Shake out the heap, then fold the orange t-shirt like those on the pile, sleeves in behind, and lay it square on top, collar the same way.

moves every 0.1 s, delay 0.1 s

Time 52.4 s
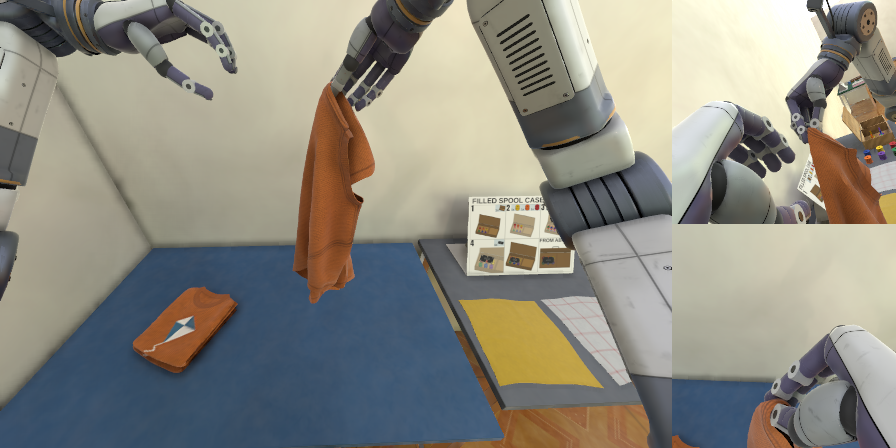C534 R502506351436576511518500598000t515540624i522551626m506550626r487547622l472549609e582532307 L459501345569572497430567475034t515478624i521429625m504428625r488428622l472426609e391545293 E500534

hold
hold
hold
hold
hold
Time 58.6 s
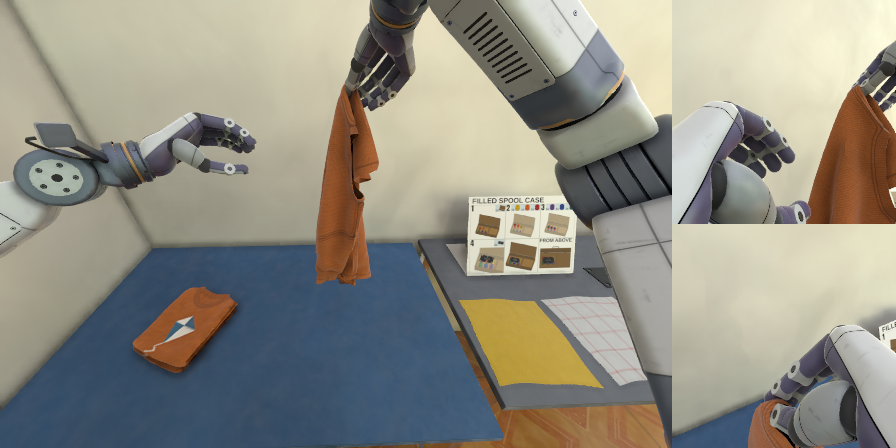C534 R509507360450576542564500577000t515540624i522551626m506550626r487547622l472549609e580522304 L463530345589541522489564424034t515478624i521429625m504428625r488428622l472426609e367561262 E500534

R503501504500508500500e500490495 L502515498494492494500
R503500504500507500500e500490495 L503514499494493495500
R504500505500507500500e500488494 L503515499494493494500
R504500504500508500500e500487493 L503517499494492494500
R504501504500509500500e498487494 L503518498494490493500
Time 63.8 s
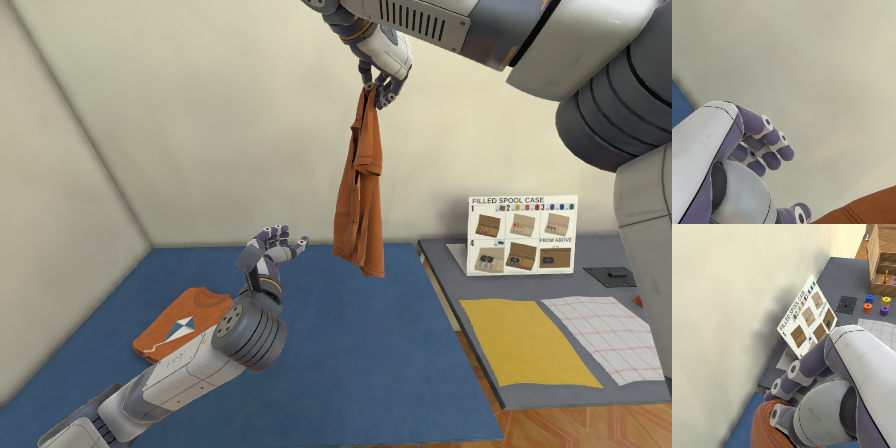C534 R520507373491574566599500514000t515540625i522551626m506549625r487547622l472549609e563501294 L481572344553511584584501446039t515480624i521426625m504426625r488426622l472424609e409615276 E500534

L541505506506484497500e564508518
L542504507506485497500e562505514
L541503508505486497500e558500511
L538502509505488498500e553496509
L535502509504489499500e549496504
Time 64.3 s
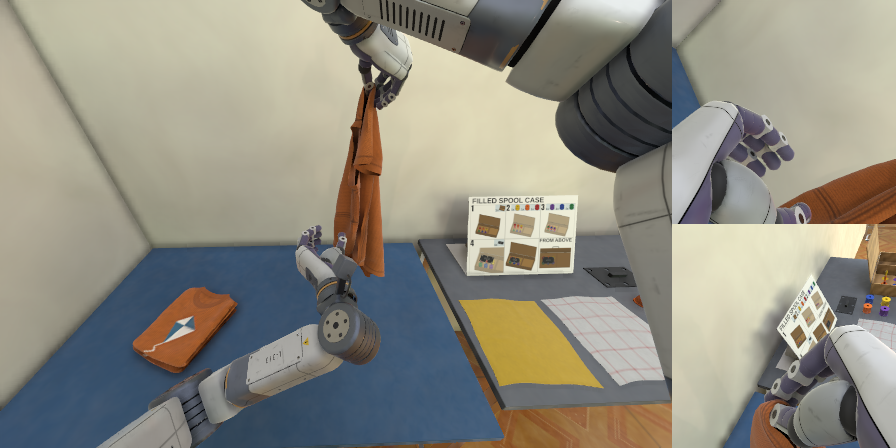C534 R520507373491574566599500514000t515540625i522551626m506549625r487547622l472549609e563501294 L500574348531500595595500469039t515480624i521426625m504426625r488426622l472424609e439619284 E500534

L530502510503490499500e539492507
L526502509503492499500e530487511
L515501506502495500500e515488511
L506501503
hold
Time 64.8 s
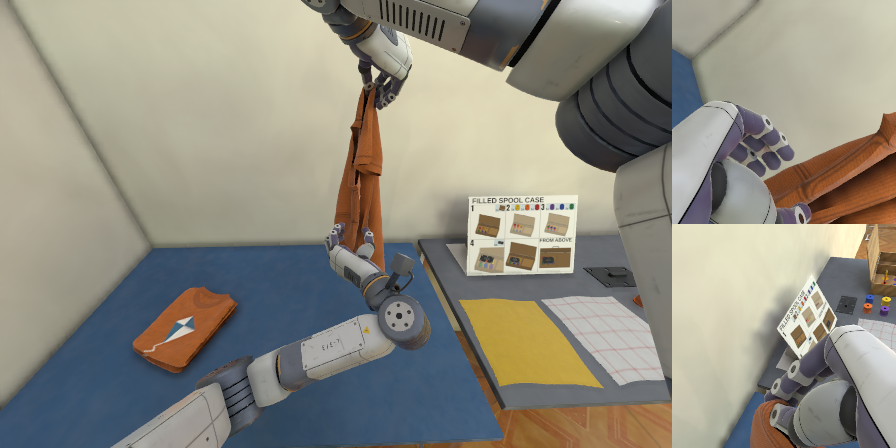C534 R520507373491574566599500514000t515540625i522551626m506549625r487547622l472549609e563501294 L512574352517495598598501483039t515480624i521426625m504426625r488426622l472424609e457615288 E500534

hold
hold
hold
hold
hold
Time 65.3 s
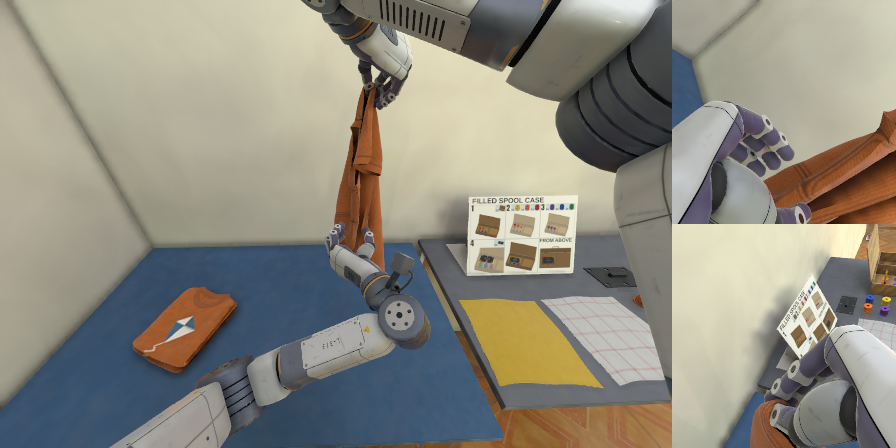C534 R520507373491574566599500514000t515540625i522551626m506549625r487547622l472549609e563501295 L512574352518495598598501482039t515480624i521426625m504426625r488426622l472424609e457614288 E500534

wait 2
L501499505t500497500i500501500r500502500l500503500e499496504
L501499511t501491499i500504500m500502500e498492508
L502499517t500496500i500502500m500501500e496486514
L502500519t501491498i500505499m500503499e495483516
L502499521t500504500i499500500m500501500e495481517
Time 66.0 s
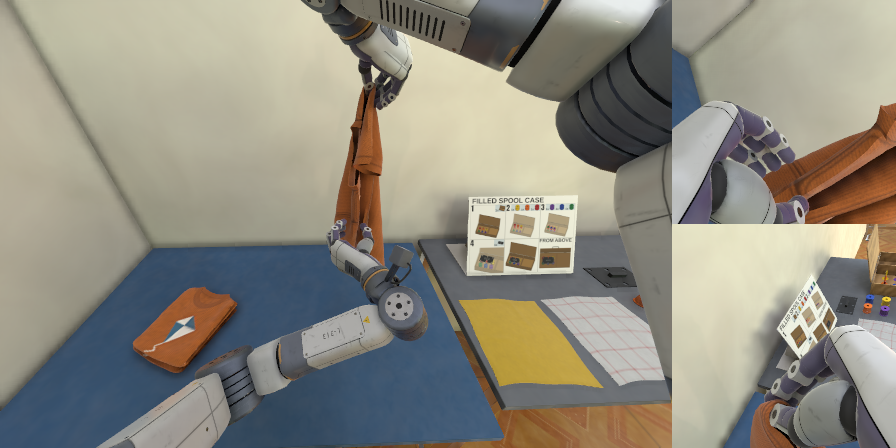C534 R520507373491574566599500514000t515540625i522551626m506549625r487547622l472549609e563501295 L512574357518495598598501482031t515474624i521429625m504427625r488428622l472426609e457612291 E500534

L502499521i500499500e496481516
L502499518t499506501e497483513
L501499514e498487510
L500499508e499493505
Le500498502
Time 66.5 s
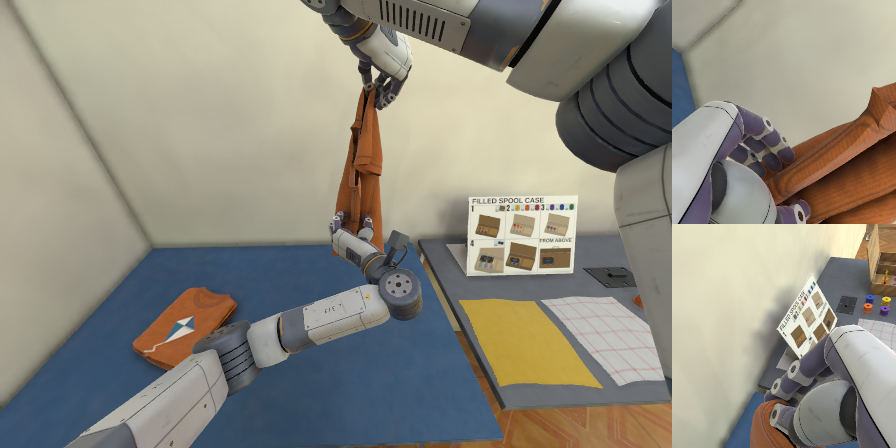C534 R520508373491574566599500514000t515540625i522551626m506549625r487547622l472549609e563501295 L513574365518495598598501482034t515478624i521428625m504428625r488428622l472426609e455603298 E500534

hold
hold
hold
hold
hold
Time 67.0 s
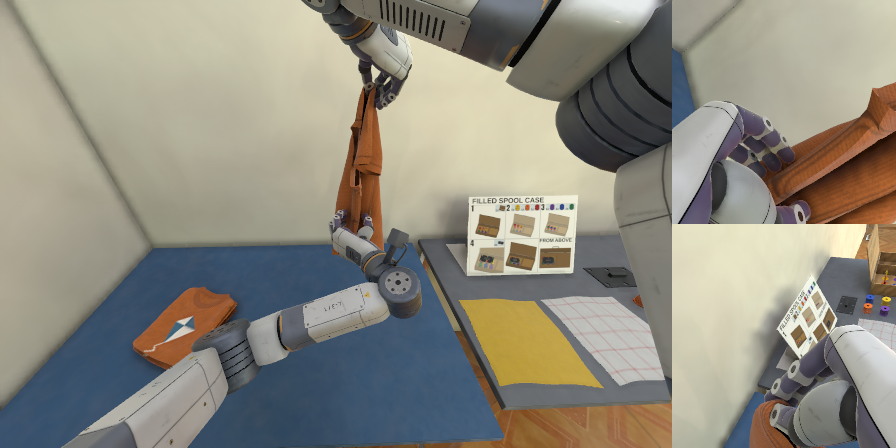C534 R520507373491574566599500514000t515540625i522551626m506549625r487547622l472549609e563501295 L513574366518495598598501482035t515478624i521428625m504428625r488428622l472426609e455603298 E500534

hold
Lt500495500i500504500m500505500r500506500l500505500
hold
Li500504500m500505500r500506500l500505500
Lt500496500i500504500m500505500r500506500l501505500
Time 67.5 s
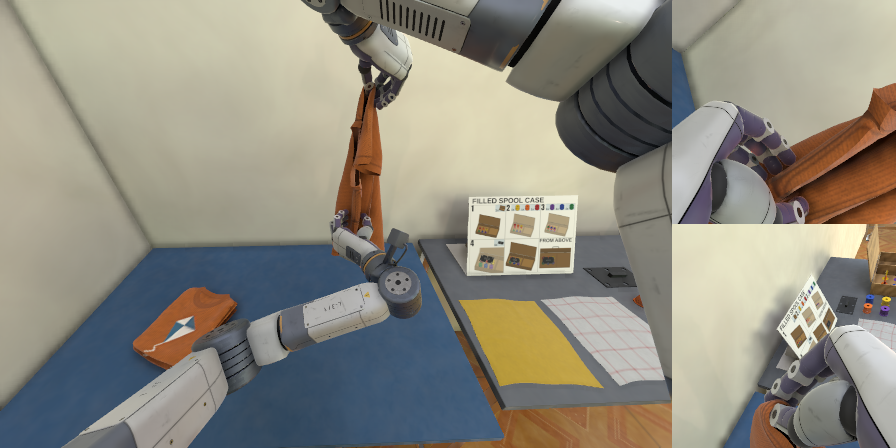C534 R520507373491574566599500514000t515540625i522551626m506549625r487547622l472549609e563501295 L513574366518495598598501482027t515474624i521432625m504433625r488433622l472431609e455603298 E500534

Lt500496500i500504500m500505500r500506500l501506500
Li500504500m500505500r500506500l500505500
Lt500496500i500504500m500505500r500506499l500505500
Lt500496500i500504500m500505500r500506500l500505500
Lt500496500i500504500m500505500r500506500l500505500
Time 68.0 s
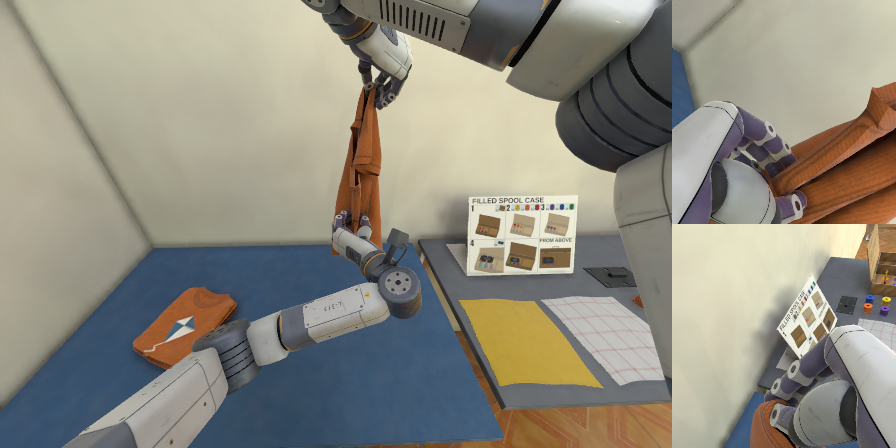C534 R520507373491574566599500514000t515540625i522551626m506549625r487547622l472549609e563501295 L513574366518495598598501482015t515469624i521438625m504440625r488442622l472438609e455603298 E500534

Lt500496500i500505500m500505500r500505500l500506500
Lt500496500i500505500m500505500r500506500l500506500
Lt500496500i500505500m500505500r500506500l500506500
Lt500496500i500505500m500505500r500505500l500506500
Lt500496500i500505500m500505500
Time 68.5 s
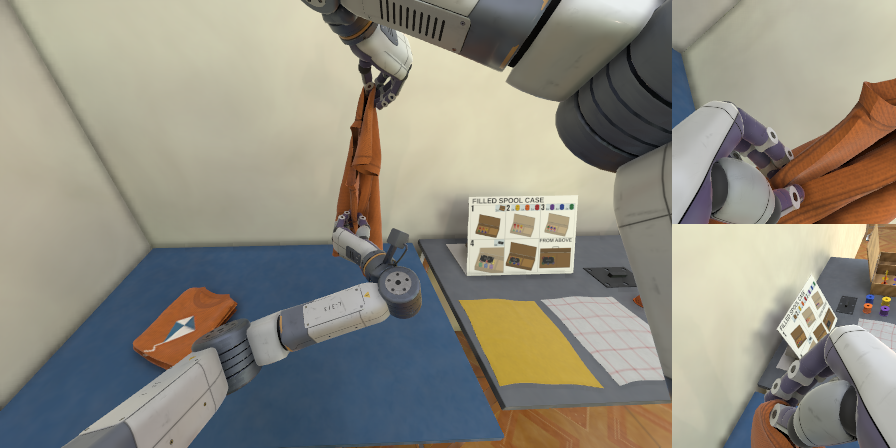C534 R520507373491574566599500514000t515540625i522551626m506549625r487547622l472549609e563501295 L513574366518495598598501482002t515463624i521445625m504447625r487451622l472447610e455603298 E500534

Lt500495500i500505500m500505500
Lt500494500i500506499
Lt500492499i500507498m500504499
Lt501489497i499507498m500505498
Lt502476491i498513495m501509496
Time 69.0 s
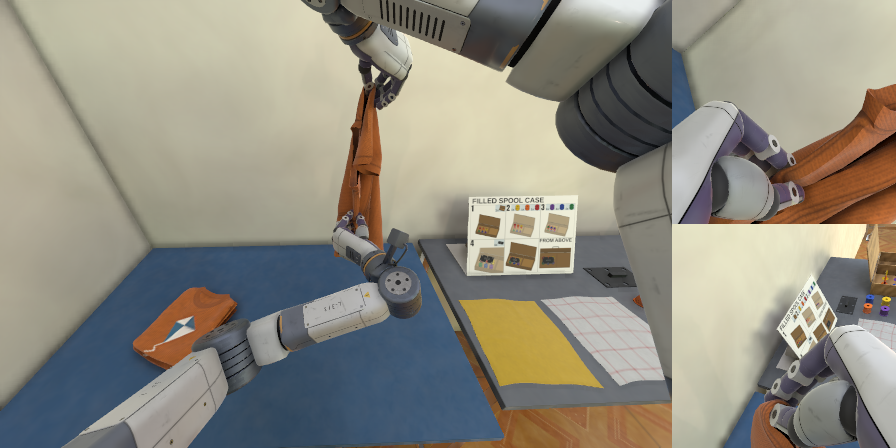C534 R520507373491574566599500514000t515540625i522551626m506549625r487547622l472549609e563501295 L513574366518495598598501482000t515463626i522448626m504450627r487453622l472451609e455603298 E500534

Lt504465483i497519491m501512493
Lt505463482i498521491m501512493
hold
hold
Lt504464482
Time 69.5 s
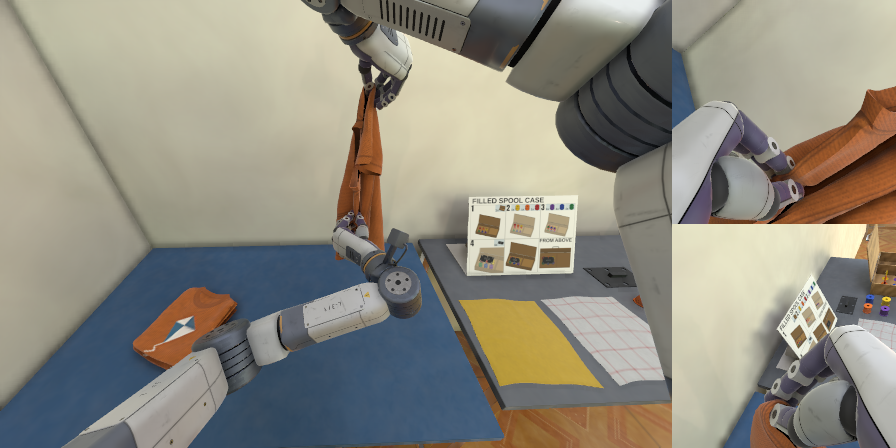C534 R520507373491574566599500514000t515540625i522551626m506549625r487547622l472549609e563501295 L513574366518495598598501482000t516461625i521448626m507450627r487453622l472451609e455603298 E500534

hold
hold
hold
hold
hold
hold
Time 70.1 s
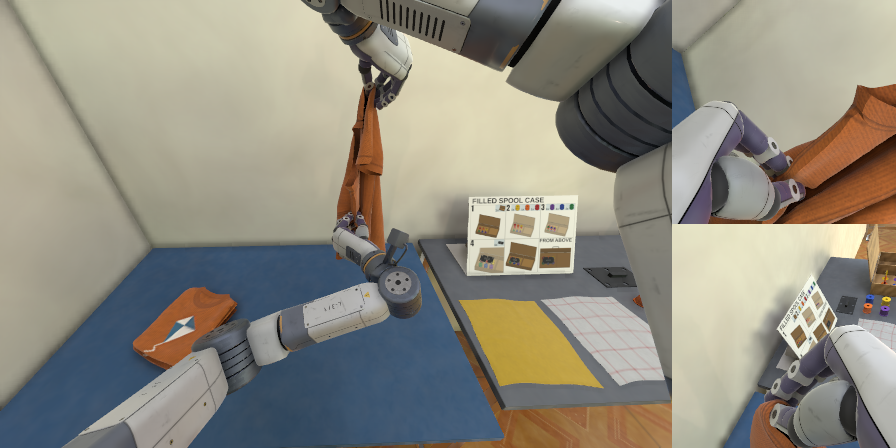C534 R520507373491574566599500514000t515540625i522551626m506549625r487547622l472549609e563501295 L513574366518495598598501482000t517461626i520448626m508450627r487453622l472451609e455603298 E500534

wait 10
R502500498500498499500 L496498500499502502500
R504500497500496498500 L492497499498503504500e488505498
R506499497500494497500 L489495498497504506500e484507497
R506500496500493497500 L489495497497505506500e484507496
R507500496499493497500 L488494498497505507500e481503499
R507500496499493497500 L488494498497505507500
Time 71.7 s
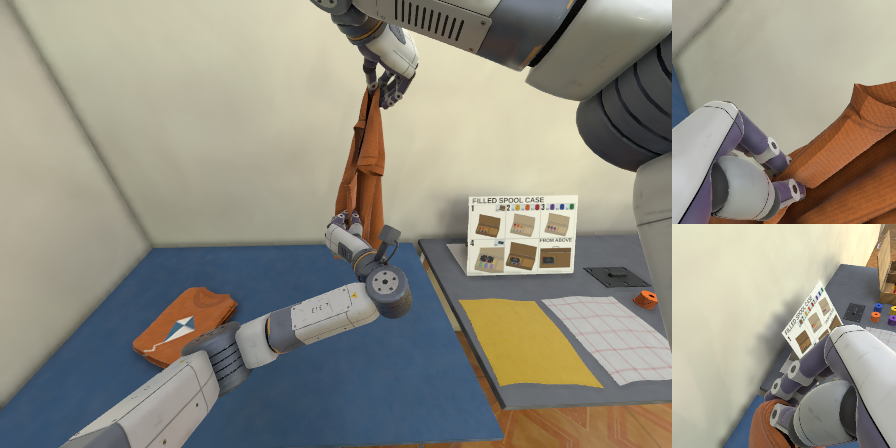C534 R522507372489575566598496521000t515540625i522551626m506549625r487547622l472549609e568500294 L510572365523500597597507477000t517461626i520448626m508450627r487453622l472451609e450604298 E500534

R507500497500493496500 L487493498496505508500
R507500497500492496500e517497495 L486492498496505508500
R507501496500492496500 L486492498496506508500
R508500495500491496500 L486492498496506508500
R508501495500491495500 L485491497496506509500
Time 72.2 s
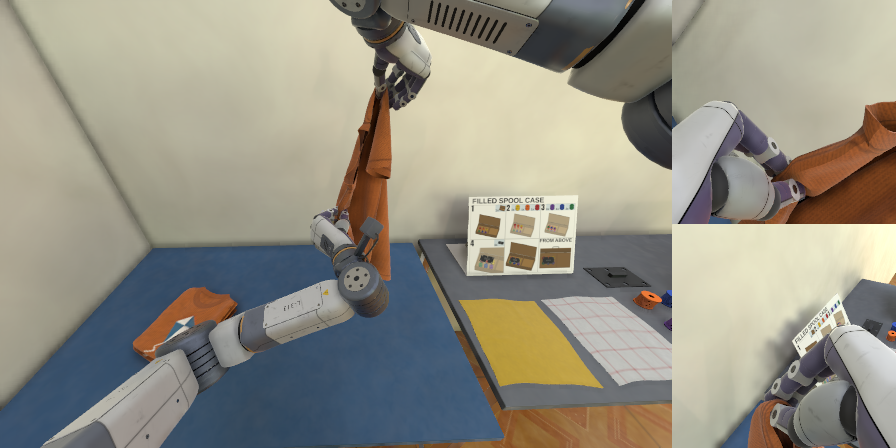C534 R525508370485576563594491533000t515540624i522551626m506549625r487547622l472549609e576500292 L504569364531510595593517468000t517461626i520448626m508450627r487453622l472451609e439604298 E500534

R508500495500490495500 L484489497495507510500
R508501495499490495500 L484488498495507510500
R508501495499489495500 L484488498495507510500e472486503
R508501495500489494500 L483487497494508511500
R507501494500488494500 L483486497494508512500
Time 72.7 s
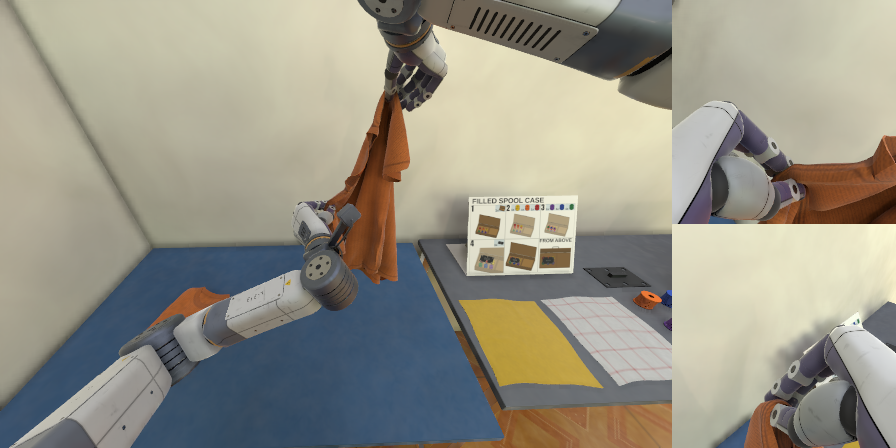C534 R529508368481578560586483548000t515540624i522551626m506549625r487547622l472549609e586501289 L496565363539523589585529456000t517461626i520448626m508450627r487453622l472451609e427599299 E500534

R507502494500488494500 L483485497494509512500
R506502494500488494500 L484484497494509512500
R506503494500488494500 L484483497494509513500
R505503493499487494500e519504491 L485483497494508513500
R505503493499487494500 L485483497494509513500
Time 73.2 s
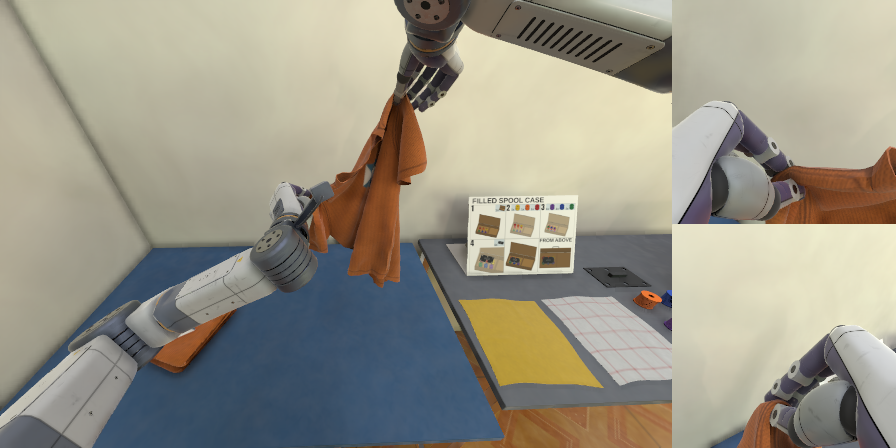C534 R532509365478580556572475564000t515540624i522551626m506550626r487547622l472549609e595504286 L489558361545541580570540440000t517461626i520448626m508449627r487453622l472451609e413590299 E500534

R504503493500487494500 L486482496493509512500e477474499
R504504494500487494500 L485481496493509512500e478472498
R503505494500487494500 L486480497494508512500
R503506494499488494500 L487480497494509512500
R503507494499488494500 L488480497494508512500
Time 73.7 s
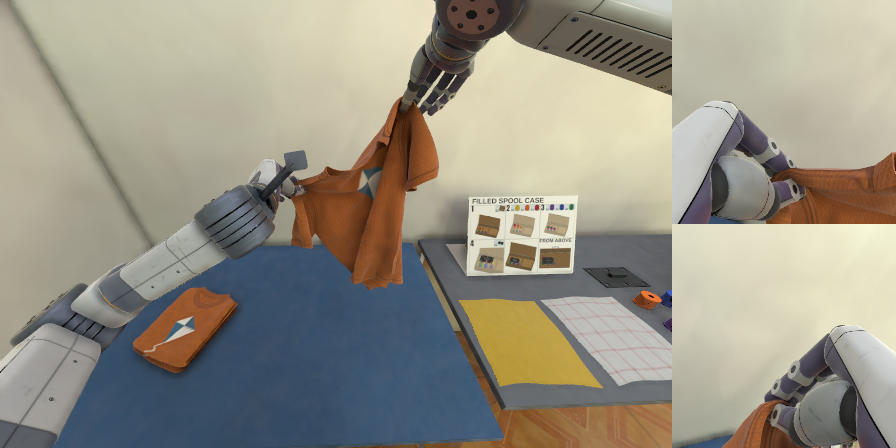C534 R534512361475583550553468579000t515540624i522551626m506550626r487547622l472549609e604507283 L482550359545558568551545427000t517461626i520448626m508449627r487453622l472451609e403578298 E500534

R503507494500489495500 L488480497494508512500
R503507494500489495500 L489480497495508511500
R503508494500489495500 L490480497495508510500
R502508495500489495500 L491481497495507510500e492476499
R501508495500490495500 L492482498495507509500e490473497
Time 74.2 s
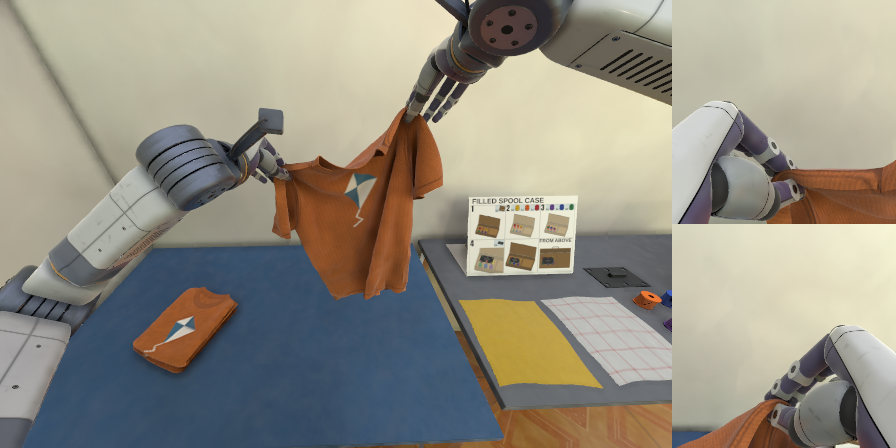C534 R535515358473585545534465587000t514540624i522551626m506550626r487547622l472549609e611512281 L476541357541572555531546417000t517461626i520448626m508449627r487453622l472451609e397567298 E500534

R501508495500491495500 L493483498495506509500
R501507495500492496500 L493483497496506508500
R501508495499492496500 L493484497496506508500
R502507496499492496500 L494484498496505508500
R501507496500493496500 L495485499496505508500
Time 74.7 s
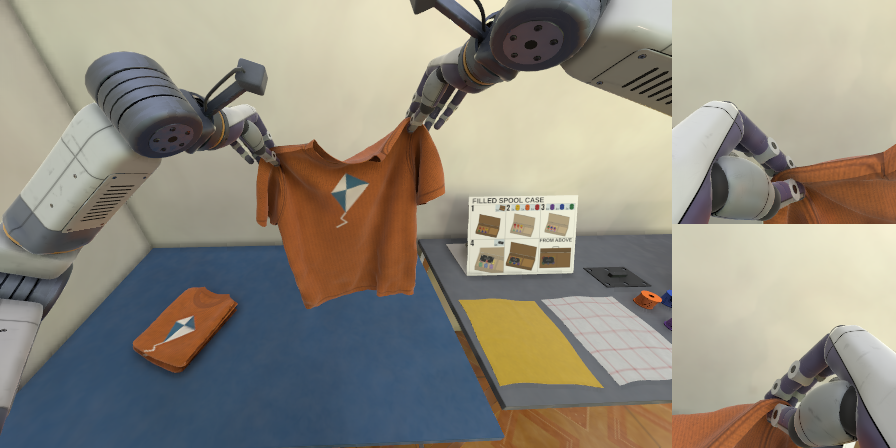C534 R536519356473587541518463591000t514541624i522551626m506550626r487547622l472549609e615515279 L472532355535582545515543411000t517461626i520448626m508449627r487453622l472451609e395556297 E500534

R500506497500493497500e507503495 L496486499497505507500
R500506496500493497500 L495487498497505506500
R500506496500493497500 L495487498497504506500
R500506496500494497500 L496487498497504506500
R500504498 L498491499
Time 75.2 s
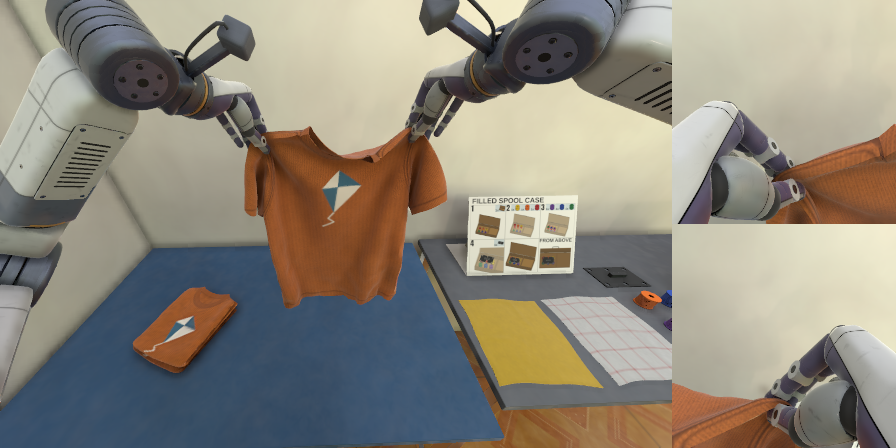C534 R536522354474589537504462593000t514541624i522551626m506550626r487547622l472549609e618518277 L469526354528588538503538408000t517461626i520448626m508449627r487453622l472451609e396549298 E500534

hold
hold
hold
R500500500
hold
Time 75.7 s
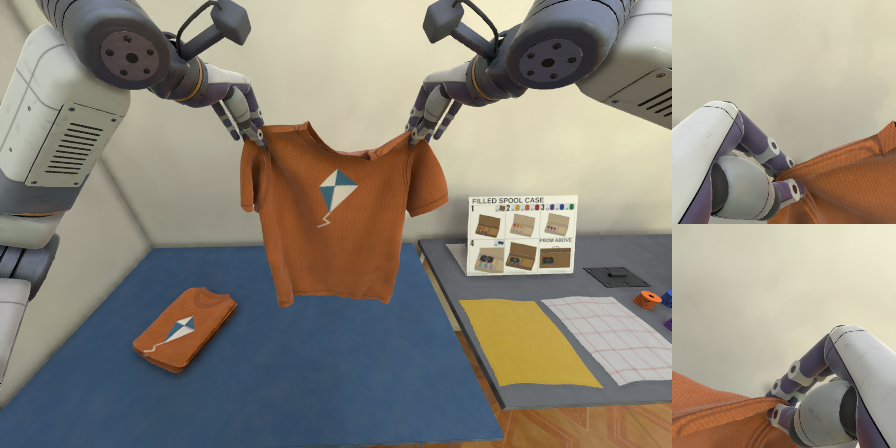C534 R536523353474589536501462593000t514541624i522551626m506551626r487547622l472549609e619519277 L469524354526590536500537407000t517461626i520449626m508449627r487453622l472451609e397547298 E500534

hold
hold
hold
hold
hold
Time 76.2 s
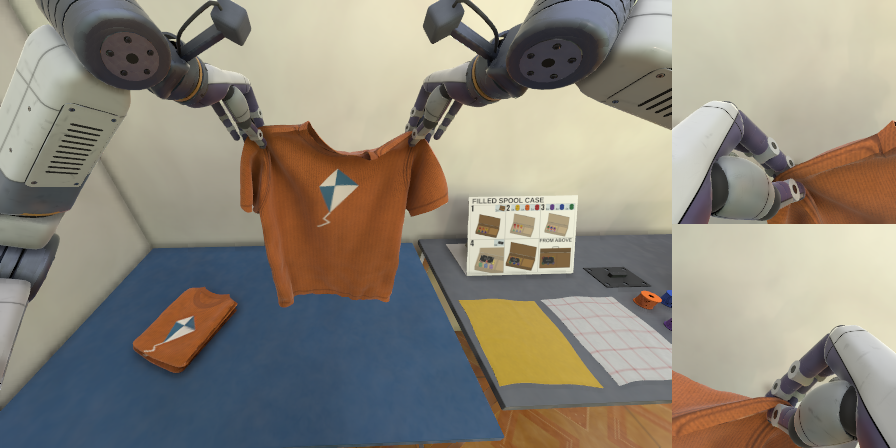C534 R536524353474589536501463593000t514541624i522551626m506551626r487547622l472549609e619519277 L469524354526590536500537407000t517461626i520449626m508449627r487453622l472451609e397547298 E500534

hold
hold
hold
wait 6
R501499502501499501500 L500499501501500502500
R502498503503498503500 L499498503503499503500
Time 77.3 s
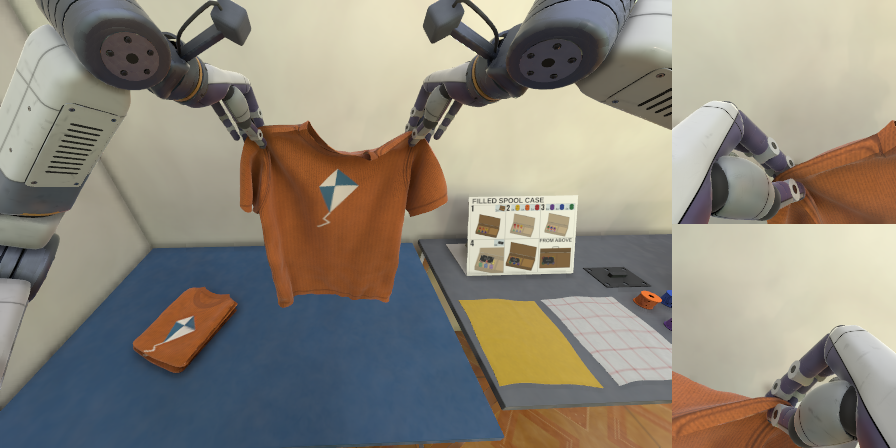C534 R536523353474589536501462593000t514541624i522551626m506551626r487547622l472549609e619519277 L469524354526590536500537407000t517461626i520449626m508449627r487453622l472451609e397547298 E500534

R504498505505498505500 L498497505505498504500
R505497506506497506500 L498497506506498504500
R505496508506497506500 L497496506506498505500
R505496507506497506500 L497496506506498505500
R504497506506498506500 L497497506506498504500
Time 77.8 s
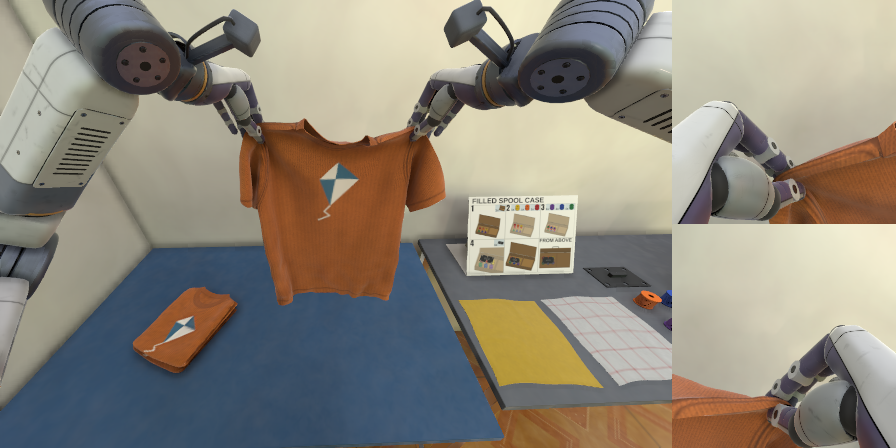C534 R537522356465584542500455589000t514541624i522551626m506551626r487547622l472549609e622523275 L467522357518588544499545411000t517461626i520449626m508449627r487453622l472451609e397546298 E500534

R503498504505498505500 L498498505505498503500
hold
hold
R500500500
hold
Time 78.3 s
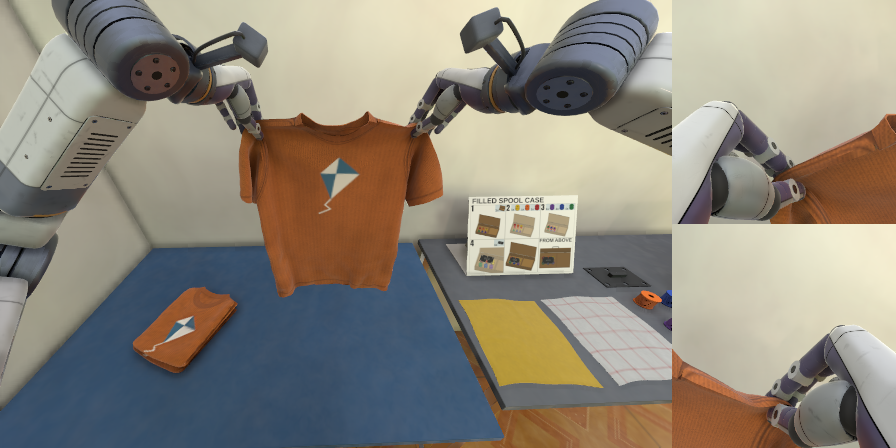C534 R538521358460579546501450587000t514541624i522551626m506551626r487547622l472549609e624526274 L466521358514586549500550413000t517461626i520449626m508449627r487453622l472451609e397546298 E500534

hold
hold
hold
hold
hold
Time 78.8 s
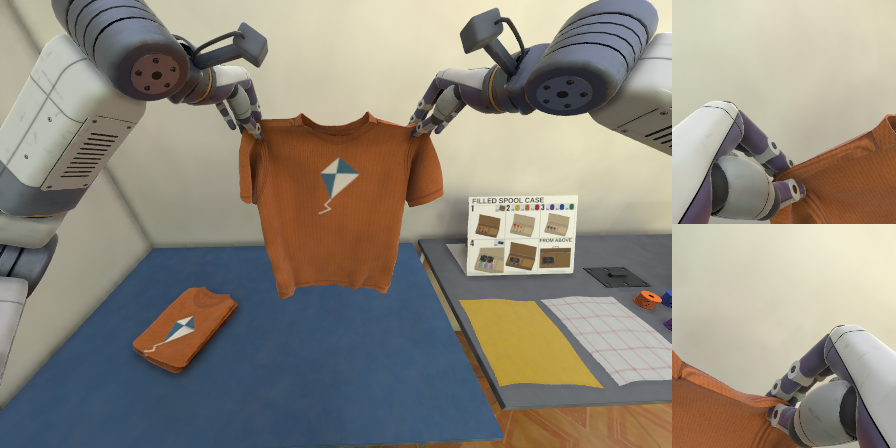C534 R538521358460579546501450587000t514541624i522551626m506551626r487547622l472549609e624526274 L466521358514586549500550413000t517461626i520449626m508449627r487453622l472451609e397546298 E500534

R500473508 L500473508
R500451514e483478509 L500451514
R500455512e484479507 L500455511
R500490502e497494500 L500490502
R500546488e516520491 L499545488e480527492
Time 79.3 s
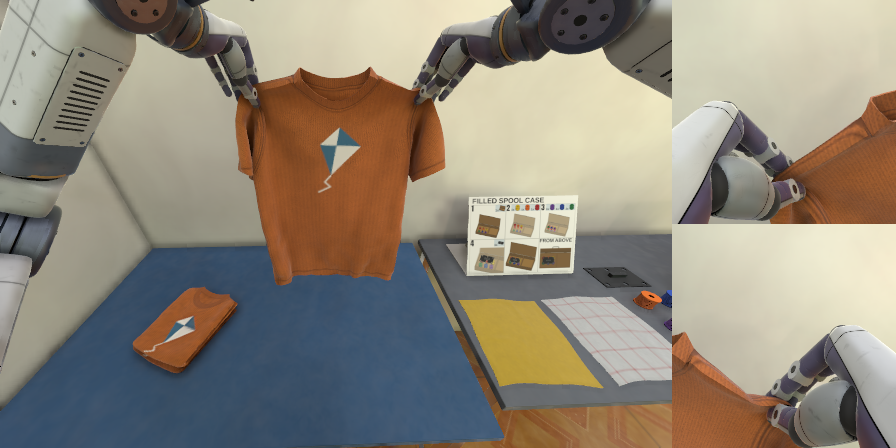C534 R538508362460579545501451587000t514541624i522551626m506551626r488547622l472549609e620520277 L466508362514586549499549413000t517461626i520449626m508449627r487453622l472451609e402537300 E500534

R500586479e528537484 L499586479e464550485
R500577481 L500577481
R499525493 L500526493
R501456511 L500455511
R501414521e473462515 L500413521
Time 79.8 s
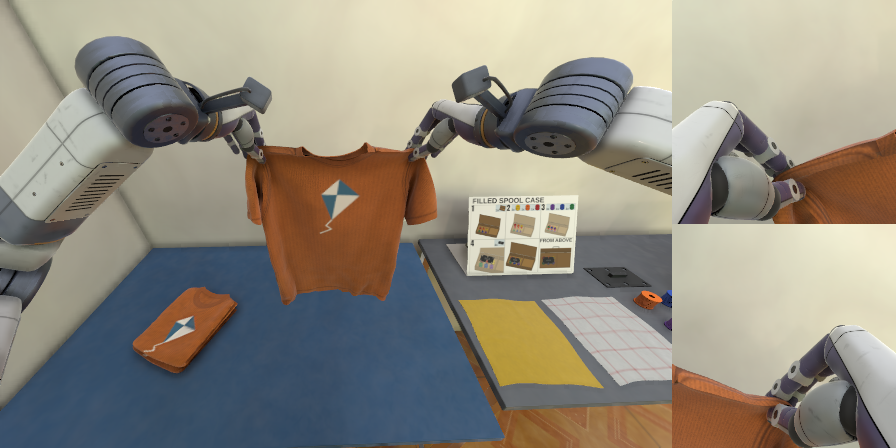C534 R538530356460579546501450587000t514541624i522551626m506551626r488547622l472549609e627530272 L466531356514586549500550413000t517461626i520449626m508449627r487453622l472451609e393551295 E500534

R500424517 L501424518
R499474505 L501475505
R500544489 L499544490
R500587479e529538484 L498586479e466552485
R500577481e524532485 L500576482
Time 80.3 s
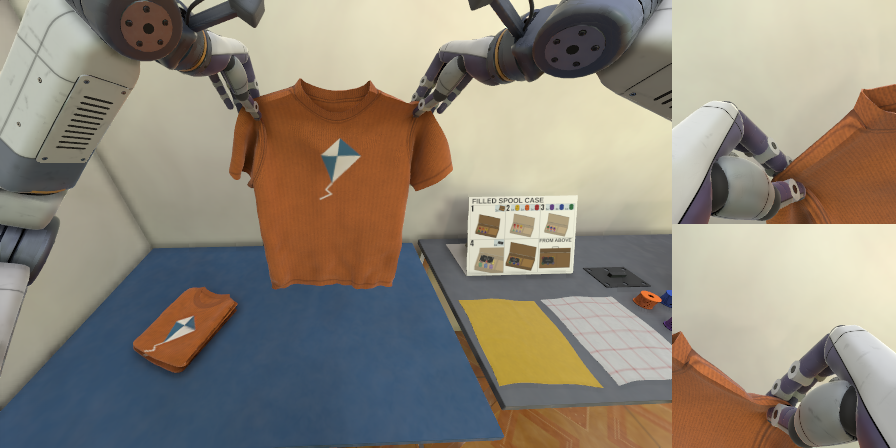C534 R539518359460579546501450587000t514541624i522551626m506550626r488547622l472549609e622522276 L466519360514586549500550413000t517461626i520449626m508449627r487453622l472451609e400541300 E500534

R499531491 L501531491
R500482503 L500482502
R500461508 L500461508
R500466507 L500465508
R500485503
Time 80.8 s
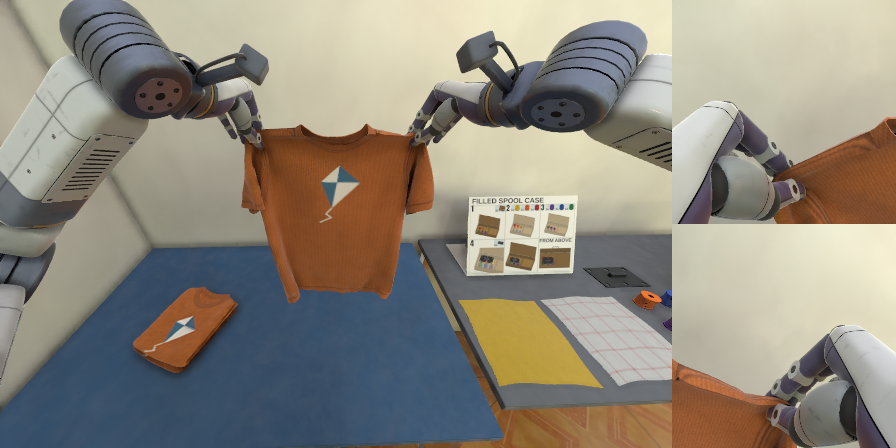C534 R538523358460579546501450587000t514541624i522551626m506550626r488547622l472549609e626528274 L466523358514586549500550413000t517461626i520449626m508449627r487453622l472451609e395548297 E500534

hold
hold
R500500500
hold
hold
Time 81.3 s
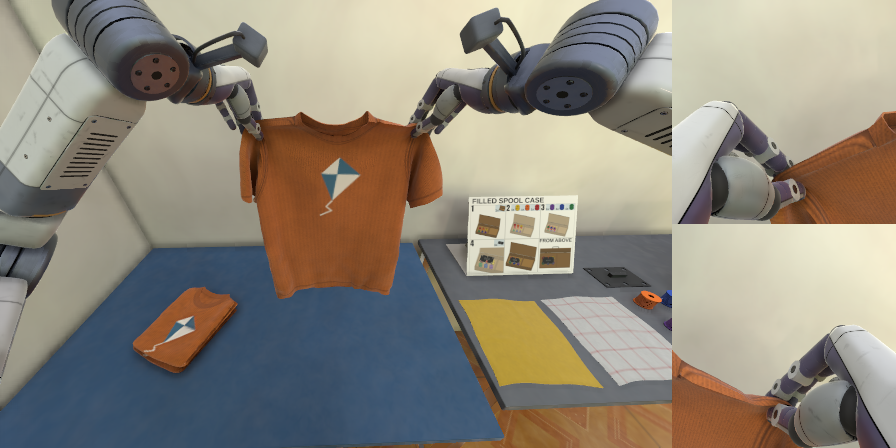C534 R538521358460579546501450587000t514541624i522551626m506550626r488547622l472549609e624526274 L466521358514586549500550413000t517461626i520449626m508449627r487453622l472451609e397546298 E500534

L500500500
hold
hold
hold
hold
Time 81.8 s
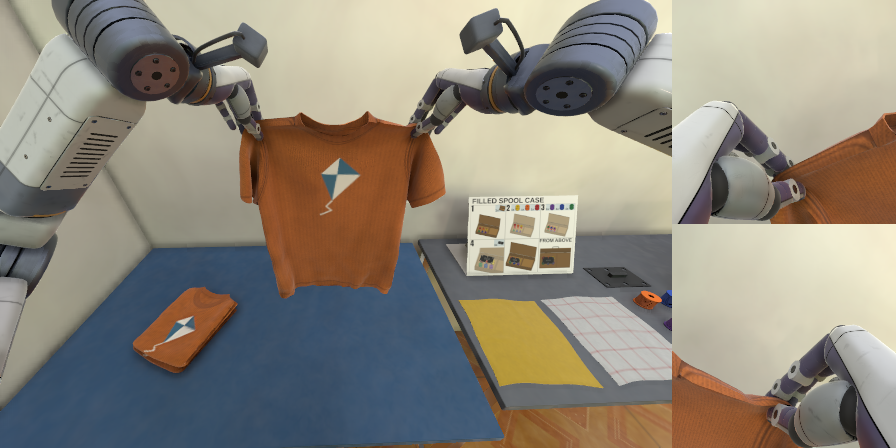C534 R538521358460579546501450587000t514541624i522551626m506550626r488547622l472549609e624526274 L466522358514586549500550413000t517461626i520449626m508449627r487453622l472451609e397546298 E500534

hold
hold
hold
hold
hold
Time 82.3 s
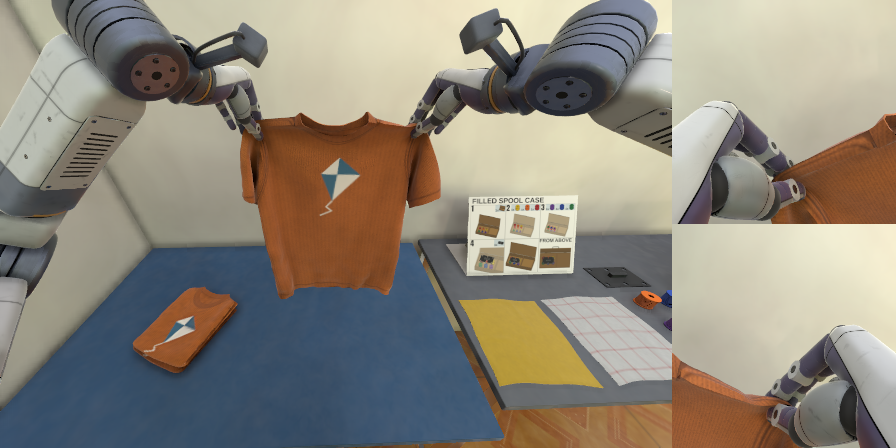C534 R538521358460579546501450587000t514541624i522551626m506550626r488547622l472549609e624526274 L466522358514586549500550413000t517461626i520449626m508449627r487453622l472451609e397546298 E500534

hold
hold
B500506492
B499518476
B498533457
B498544443
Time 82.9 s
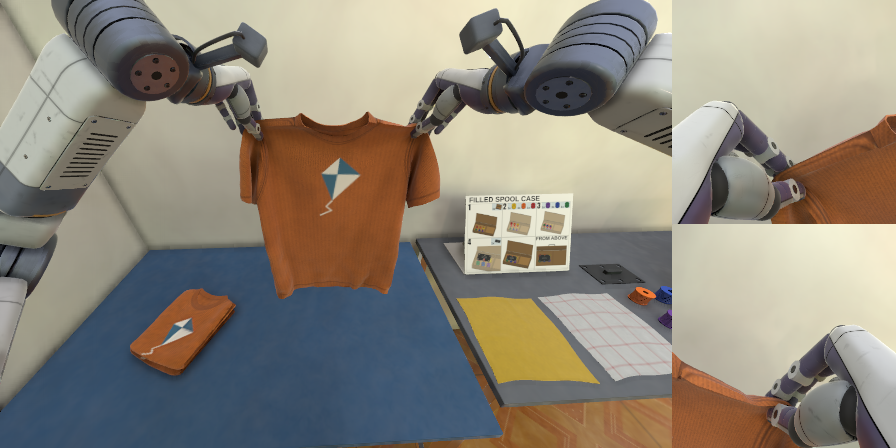C534 R538521358460579546501450587000t514541624i522551626m506550626r488547622l472549609e623526274 L466521358514586549500550413000t517461626i520448626m508449627r487453622l472451609e396546298 E500534

B496552434
B492553432
B490549436
B491540446
B492528460
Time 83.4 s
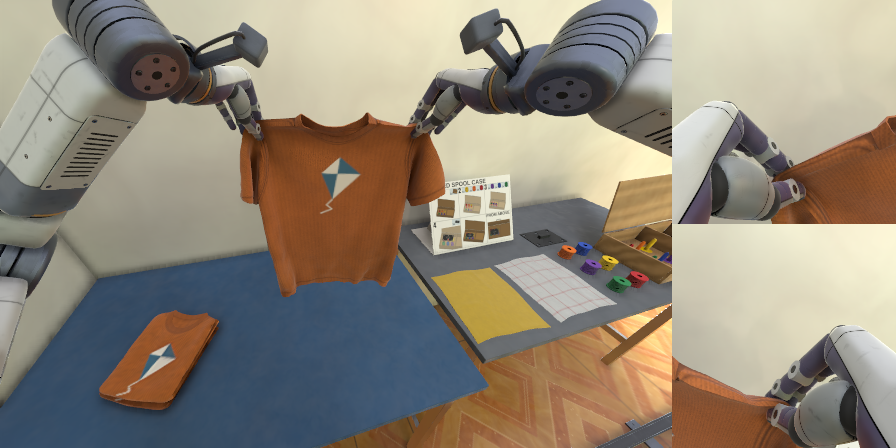C534 R538521358460579546501450587000t514541624i522551626m506550626r488547622l472549609e625526274 L466522358514586549500550413000t517461626i520449626m508449627r487453622l472451609e398546298 E500534

B495514479
hold
hold
hold
hold
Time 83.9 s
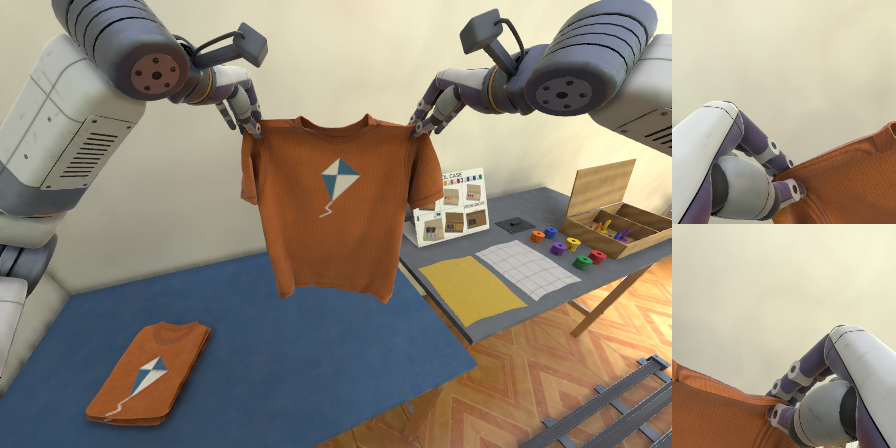C534 R538521358460579546501450587000t514541624i522551626m506550626r488547622l472549609e625526274 L466522358514586549500550413000t517461626i520449626m508449627r487453622l472451609e397546298 E500534

hold
hold
hold
hold
hold
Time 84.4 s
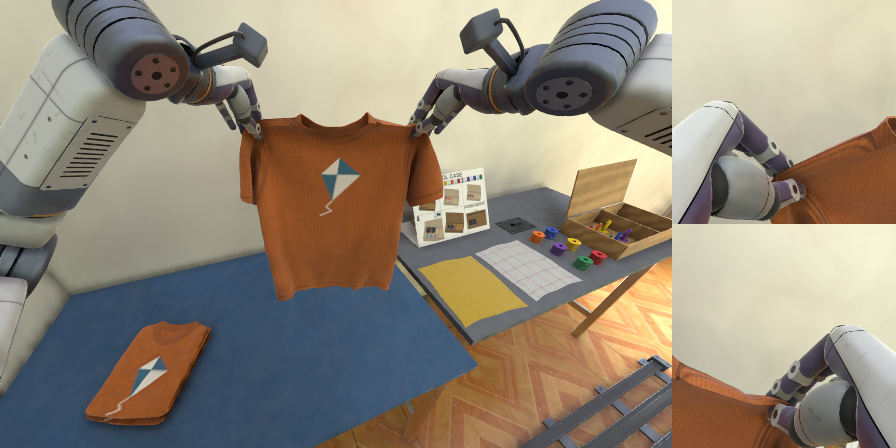C534 R538521358460579546501450587000t514541624i522551626m506550626r488547622l472549609e625526274 L466521358514586549500550413000t517461626i520449626m508449627r487453622l472451609e397546298 E500534

hold
hold
hold
hold
hold
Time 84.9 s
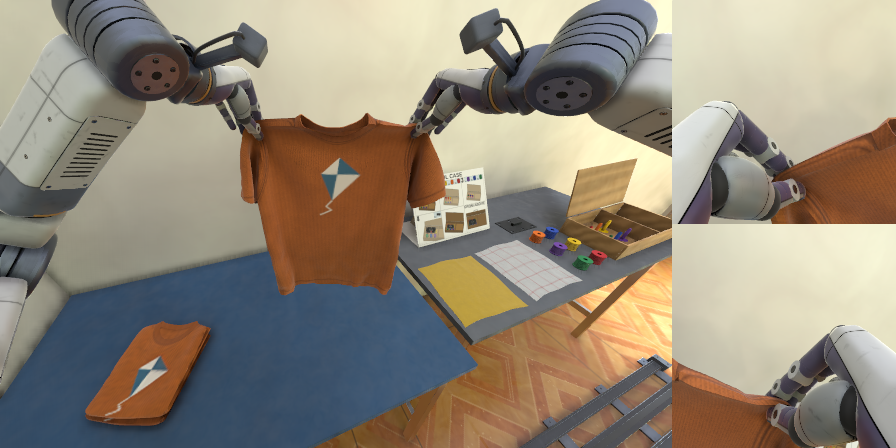C534 R538521358460579546501450587000t514541624i522551626m506550626r488547622l472549609e625526274 L466522358514586549500550413000t517461626i520449626m508449627r487453622l472451609e397546298 E500534

hold
hold
hold
hold
hold
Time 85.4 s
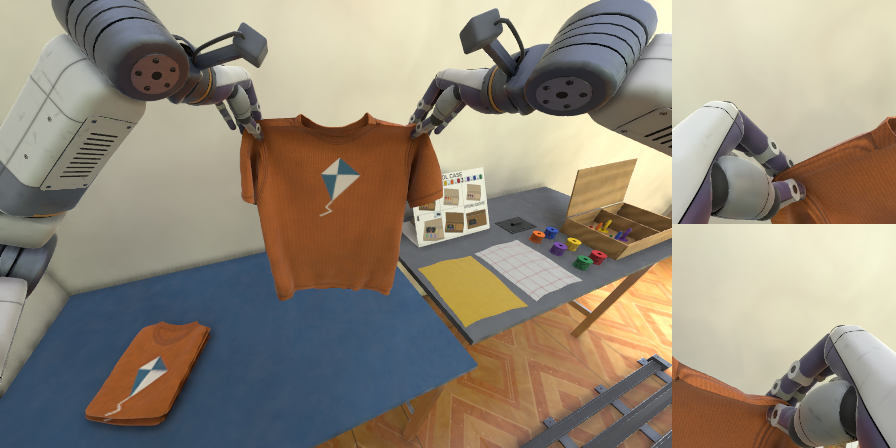C534 R538521358460579546501450587000t514541624i522551626m506550626r488547622l472549609e624526274 L466522358514586549500550413000t517461626i520449626m508449627r487453622l472451609e397546298 E500534

hold
hold
hold
hold
hold
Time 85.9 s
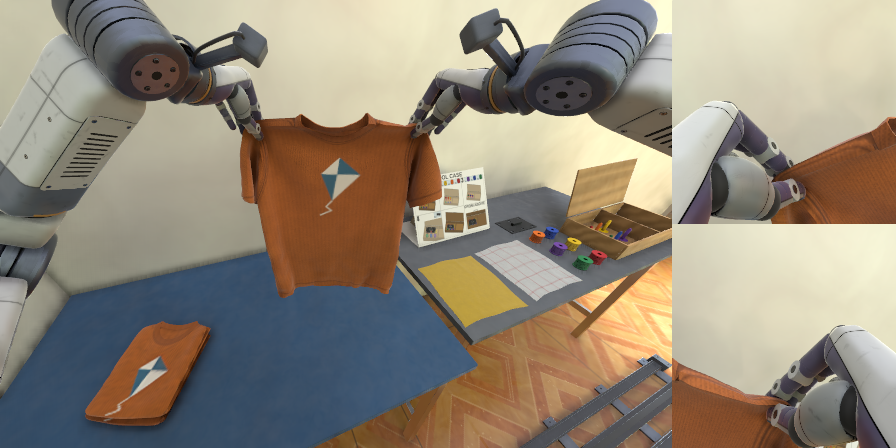C534 R538521358460579546501450587000t514541624i522551626m506550626r488547622l472549609e624526274 L466522358514586549500550413000t517461626i520449626m508449627r487453622l472451609e397546298 E500534

hold
hold
hold
hold
hold
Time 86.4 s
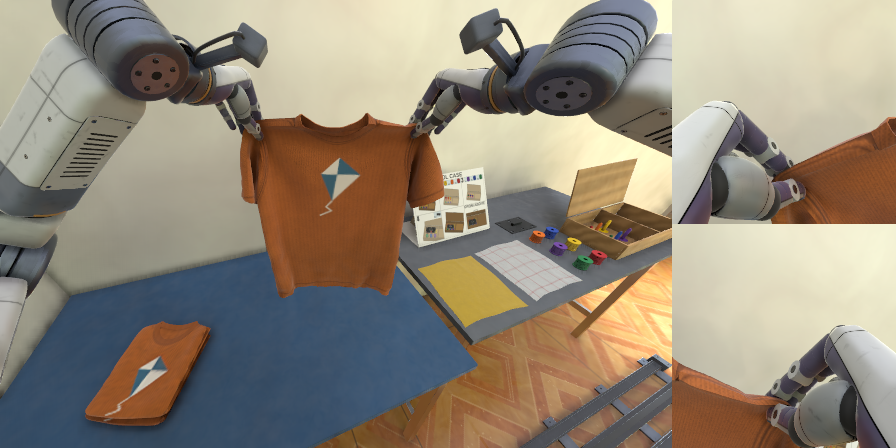C534 R538521358460579546501450587000t514541624i522551626m506550626r488547622l472549609e624526274 L466522358514586549500550413000t517461626i520449626m508449627r487453622l472451609e397546298 E500534

hold
hold
hold
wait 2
R500500513501500500500 L500501513501500500500
R500501526503501499500 L500501526503500500500
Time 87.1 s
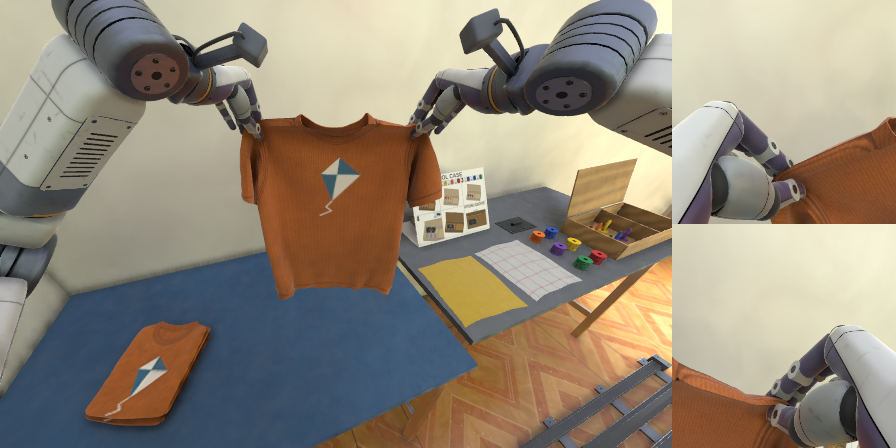C534 R538521358460579546501450587000t514541624i522551626m506550626r488547622l472549609e624526274 L466522358514586549500550413000t517461626i520449626m508449627r487453622l472451609e397546298 E500534

R500503535504501499500 L500503535504500500500
R500505536504501499500 L500505536504500500500
R500505535504501499500 L500505535504500500500
R500505534504501499500e488501514 L500505534504500500500
R500506535504501499500e487501515 L500506534505500500500
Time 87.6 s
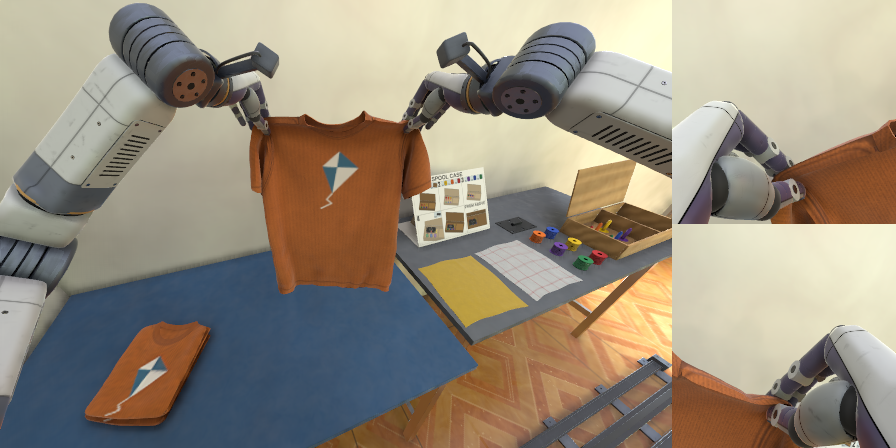C534 R538523373462577550501446584000t514541624i522551626m506550626r488547622l472549609e620528281 L466523373514583553500554416000t517461626i520449626m508449627r487453622l472451609e400548300 E500534

R500507536505501498500e487503515 L500508536505500500500
R500509538505501498500e486506517 L500509538505500499500
R500511538505501499500e485507517 L500511539505500499500
R500511539505501499500e484507517 L500511538505500500500
R501512539505501499500e482509519 L500512538505500500500
